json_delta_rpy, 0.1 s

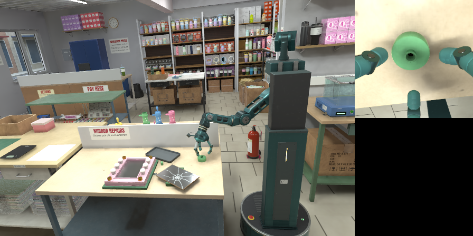R -177 546 64, 0 0 -100, 77 -63 0, 70, tips 0 -44 152, 37 22 152, -38 22 153. Base. Camera -1533 463 827, 92 16 -35, 14 -99 -9

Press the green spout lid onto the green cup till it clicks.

{"arm": {"position": {"x": -0.7, "y": 1.0, "z": -2.4}}}
